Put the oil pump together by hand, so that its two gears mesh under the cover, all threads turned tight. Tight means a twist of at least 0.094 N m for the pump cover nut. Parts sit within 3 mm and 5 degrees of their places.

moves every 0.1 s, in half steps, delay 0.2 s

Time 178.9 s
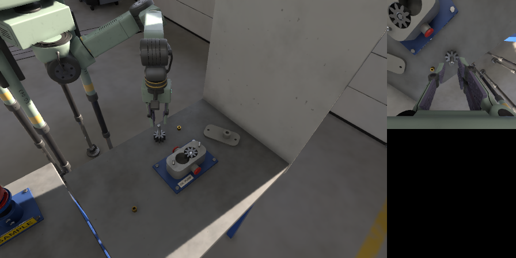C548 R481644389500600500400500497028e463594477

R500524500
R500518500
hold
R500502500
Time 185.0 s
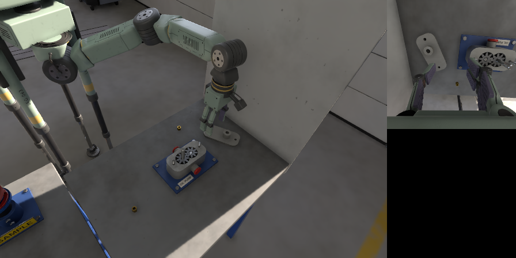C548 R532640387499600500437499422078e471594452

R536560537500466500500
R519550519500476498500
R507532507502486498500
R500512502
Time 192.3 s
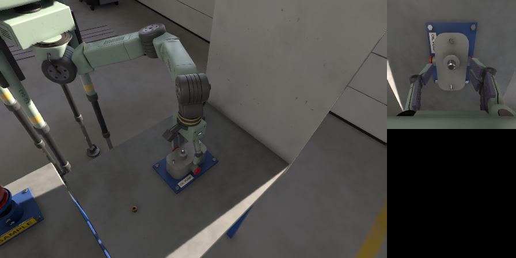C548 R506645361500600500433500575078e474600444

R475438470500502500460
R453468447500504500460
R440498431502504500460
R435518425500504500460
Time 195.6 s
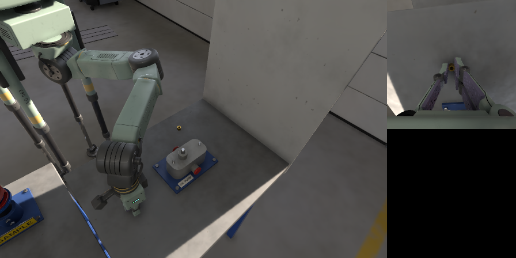C548 R470663320500600500440500580012e471606411

hold
hold
hold
R505478505500496500500
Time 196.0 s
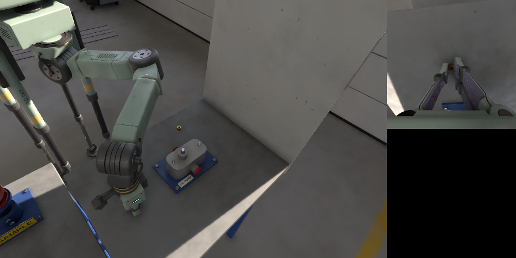C548 R470663320500600500440500580011e471606411

R510454515500490500500
R528438534500482500500
R545434553500474502500
R555434566500470502500
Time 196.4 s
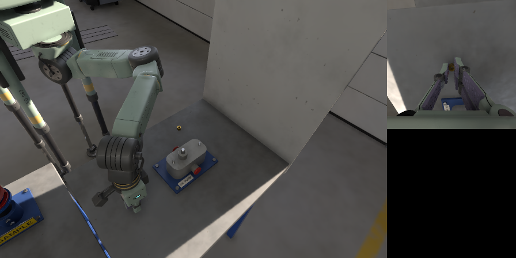C548 R471657323500600500436500577011e471602414

R558438572502470500500
R558446572502472500500
R561450573500472500500
R558464572500472500500
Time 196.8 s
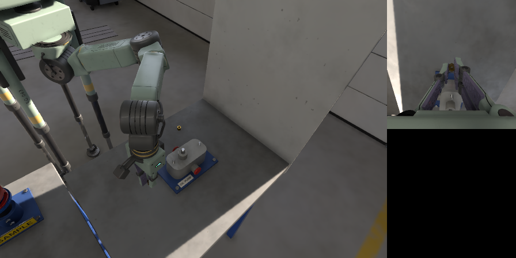C548 R484643337500600500421500561011e472595427

R553484564502476500500
R533514539502484500500
R512536512
R500528500
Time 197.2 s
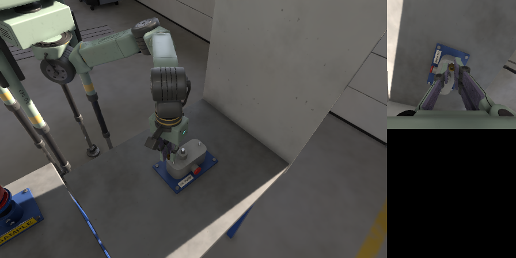C548 R496637352500600500410500545011e472594437

R500508500
R500500500
hold
R500502498
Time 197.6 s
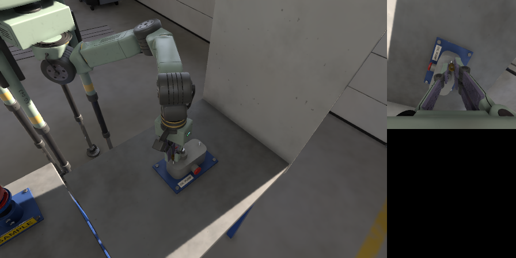C548 R496641352500600500410500544011e472595438

R500508498
R500514500
R500514500
R500508500
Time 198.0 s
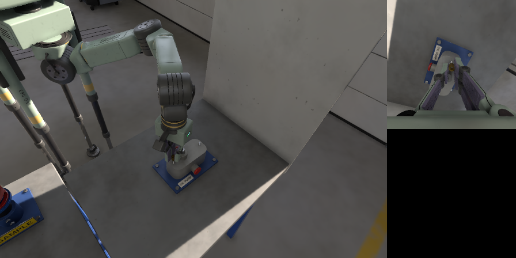C548 R496642352500600500410500544011e473596438

R500506500
R500508500
R500510500
R500508500
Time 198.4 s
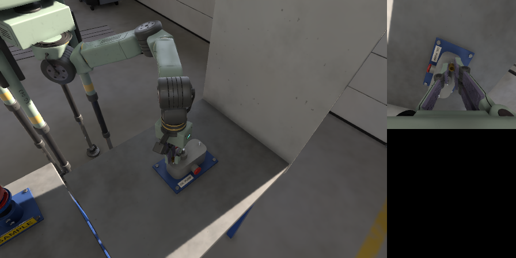C548 R496644352500600500410500544011e473597438

R500504500
hold
hold
R500502500500538500500
R500502500500572500500
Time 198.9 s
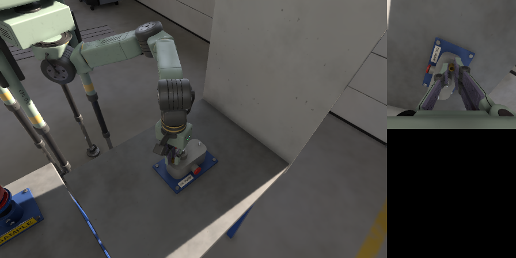C548 R496646352500600500410500544011e473597438

R500502500500554500500
R500502500500526500510
R500502500500510500506
hold
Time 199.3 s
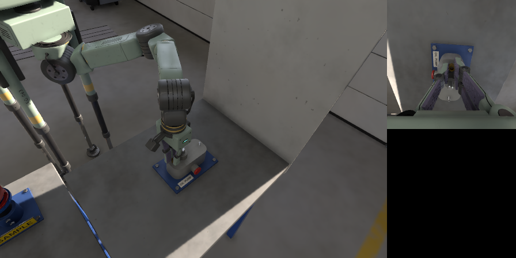C548 R496646352500600500431500572011e474599438

hold
R500498500500492500500
R500486500500450500500
R500474500500406500500
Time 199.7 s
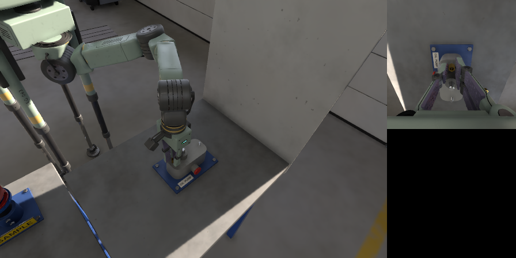C548 R496646352500600500432500574017e474599438

R500476500500384500500
R500488500500382500500e486464500
R500498500500382500500e490476502
R500500500500382500500e498498502
